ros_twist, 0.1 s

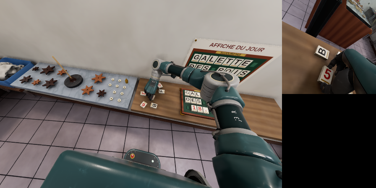R 501 12 896, -1 -1 -100, -96 26 0, 21, tips 15 22 124, 16 72 125, 6 44 71, -10 40 64, -21 39 57. Base. Camera 125 13 1466, 55 12 -83, 21 -98 0

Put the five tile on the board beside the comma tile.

twist: {linear: {x: -0.004, y: -0.041, z: 0.092}, angular: {x: 0.00, y: 0.01, z: -0.30}}
gripper: {position: 0.006}
thumb: {thumb_x: -0.001, thumb_y: -0.047, thumb_z: 0.019}
index: {index_x: -0.004, index_y: 0.048, index_z: 0.019}
middle: {middle_x: 0.000, middle_y: 0.000, middle_z: -0.011}
ring: {ring_x: 0.000, ring_y: -0.001, ring_z: -0.011}
little: {little_x: 0.000, little_y: 0.000, little_z: 0.000}
cmd_vel: {linear: {x: 0.000, y: 0.000}, angular: {z: 0.00}}
